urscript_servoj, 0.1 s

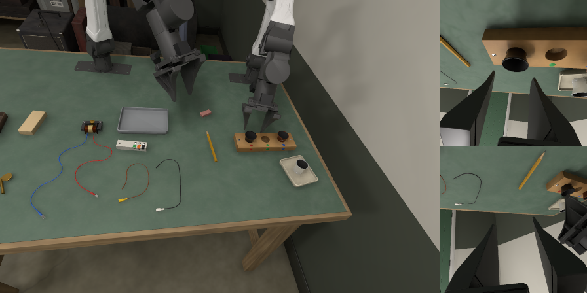R joints 41 11 90 37 91 1, 403 -6 1020, 51 42 -75, -63 77 0, 50. L joints 12 6 113 30 89 0, 431 218 930, 51 -12 -85, 22 97 -1, 50. Camera 932 -14 1427, -64 18 -75, 10 98 15
servoj([0.7150, 0.1990, 1.5775, 0.6469, 1.5906, 0.0209]) # right
rq_move(84) # right
servoj([0.2143, 0.1027, 1.9738, 0.5187, 1.5596, -0.0078]) # left
rq_move(86) # left

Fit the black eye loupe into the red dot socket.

servoj([0.2143, 0.0222, 1.9681, 0.5741, 1.5599, -0.0078]) # left
